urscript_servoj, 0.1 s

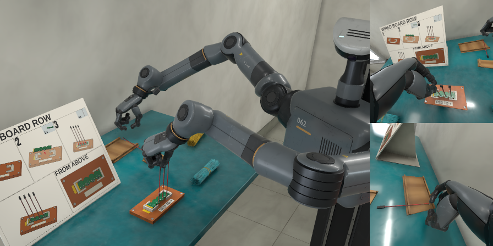R joints 28 116 -79 78 -1 39 115, 426 -656 54, -1 18 -98, 99 -11 -3, 6, tips 17 30 108, 25 62 109, 6 44 75, -13 41 67. L joints 94 28 -77 101 72 -58 75, 497 -219 155, -22 -21 -95, -86 51 8, 0, tips 16 -37 123, 24 -52 125, 6 -45 64, -14 -43 56. Torso joints 542. Camera 935 705 764, -44 -79 -42, -89 46 5
servoj([0.4964, 2.0266, -1.3790, 1.3555, -0.0162, 0.6800, 2.0000]) # right
rq_move(239) # right
set_thumb([0.017, 0.030, 0.108]) # right
set_index([0.025, 0.062, 0.109]) # right
set_middle([0.006, 0.044, 0.075]) # right
set_ring([-0.013, 0.041, 0.067]) # right
servoj([1.6491, 0.4901, -1.3448, 1.7586, 1.2605, -1.0112, 1.3024]) # left
rq_move(255) # left
set_thumb([0.016, -0.037, 0.123]) # left
set_index([0.024, -0.052, 0.125]) # left
set_middle([0.006, -0.045, 0.064]) # left
set_ring([-0.014, -0.043, 0.056]) # left
set_torso([0.542])

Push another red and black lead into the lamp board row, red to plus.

servoj([0.4960, 2.0079, -1.3718, 1.3413, -0.0285, 0.6760, 2.0094]) # right
servoj([1.6493, 0.4891, -1.3447, 1.7571, 1.2607, -1.0108, 1.3018]) # left
set_thumb([0.019, -0.046, 0.121]) # left
set_index([0.023, -0.043, 0.121]) # left
set_middle([0.006, -0.045, 0.063]) # left
